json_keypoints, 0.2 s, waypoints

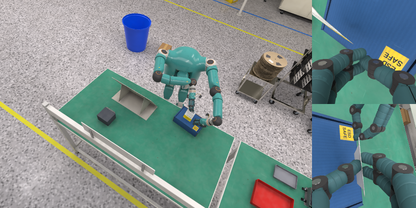R 525 120 202, 75 19 -63, 64 -42 64, 0, tips 0 -11 144, 12 2 146, -12 2 146. L 610 171 134, -27 -50 -82, 6 84 -54, 0, tips 0 2 144, 12 -5 146, -12 -4 146. Base. Camera 1456 -155 1464, -59 -2 -81, -18 98 10
{"right": {"points": [434.4, 96.6, 277.5, 518.3, 124.1, 195.6, 531.2, 115.7, 208.4], "thumb": [0.0, -10.8, 144.2], "index": [11.5, 1.9, 145.7], "middle": [-11.5, 2.2, 145.7]}, "left": {"points": [642.0, 231.9, 232.7, 610.2, 179.8, 128.9, 609.0, 163.0, 139.6], "thumb": [0.0, 2.3, 144.3], "index": [11.5, -4.9, 145.8], "middle": [-11.5, -4.4, 145.9]}, "base": [0.0, 0.0, 0.000]}

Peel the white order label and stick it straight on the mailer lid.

{"right": {"points": [435.3, 96.8, 277.4, 519.3, 124.6, 195.7, 532.2, 116.2, 208.5], "thumb": [0.0, -0.9, 140.0], "index": [11.5, -5.2, 142.3], "middle": [-11.5, -4.9, 142.3]}, "left": {"points": [641.6, 232.3, 232.2, 609.5, 179.9, 128.6, 608.3, 163.1, 139.4], "thumb": [0.0, 1.1, 143.8], "index": [11.5, -3.8, 145.2], "middle": [-11.5, -3.4, 145.5]}, "base": [0.0, -0.2, 0.000]}
